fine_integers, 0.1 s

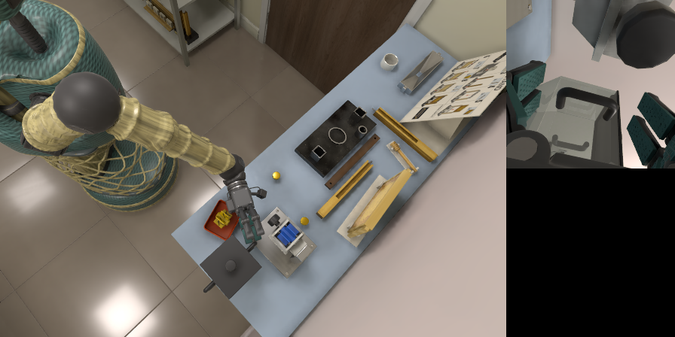R 750 -486 137, 40 -92 0, 0 0 100, 103. Base. Camera 705 -609 1091, 2 33 -94, 99 9 5
74951,-48636,13721,15477,3222,3279,10283,0,0,0

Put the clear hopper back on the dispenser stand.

75358,-50614,13775,15467,3218,3299,10285,29,0,0
